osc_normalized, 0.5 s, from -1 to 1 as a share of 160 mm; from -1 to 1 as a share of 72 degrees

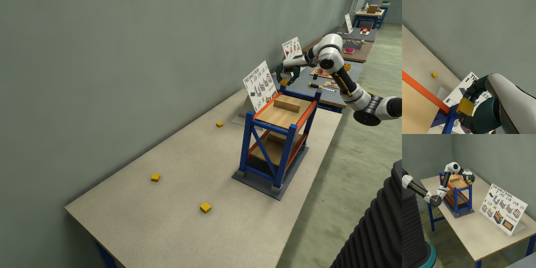R 500 -466 319, 14 -25 -96, 95 -25 20, 23, tips 16 27 124, 24 66 125, 7 66 125, -10 43 56, -22 42 51. Base. Camera 509 574 679, 29 -78 -56, -94 -35 0

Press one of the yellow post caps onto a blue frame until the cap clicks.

[0.011, -0.022, -0.036, 0.148, 0.078, 0.001, 0.82, 0.000, 0.000, 0.000, 0.000, 0.000, 0.000, 0.000, 0.000, 0.000, 0.000, 0.000, 0.000, 0.000, 0.000, 0.000, 0.000, 0.000, 0.000]
